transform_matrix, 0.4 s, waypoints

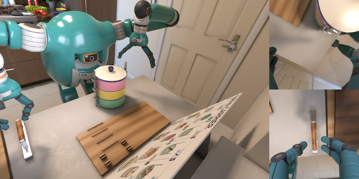R 410 -380 906, 0 0 -100, -2 -100 0, 33, tips 0 -25 146, 12 24 147, -12 24 147. L 379 143 985, 1 -1 -100, -87 -49 0, 126, tips 0 91 135, 12 -90 136, -12 -91 136. Camera 862 -325 1283, -58 58 -57, 64 76 12
right matrix: 1.000 -0.022 0.002 0.410 -0.022 -1.000 -0.004 -0.380 0.002 0.004 -1.000 0.906; gripper: 0.033; thumb: 0.000 -0.025 0.146; index: 0.012 0.024 0.147; middle: -0.012 0.024 0.147
left matrix: 0.494 -0.869 0.010 0.379 -0.869 -0.494 -0.007 0.143 0.011 -0.005 -1.000 0.985; gripper: 0.126; thumb: 0.000 0.091 0.135; index: 0.012 -0.090 0.136; middle: -0.012 -0.091 0.136

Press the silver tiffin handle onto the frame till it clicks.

right matrix: 1.000 -0.021 0.004 0.410 -0.021 -1.000 -0.003 -0.380 0.004 0.003 -1.000 0.833; gripper: 0.032
left matrix: 0.494 -0.869 0.009 0.379 -0.869 -0.494 -0.007 0.143 0.011 -0.005 -1.000 0.985; thumb: 0.000 0.091 0.134; index: 0.012 -0.091 0.136
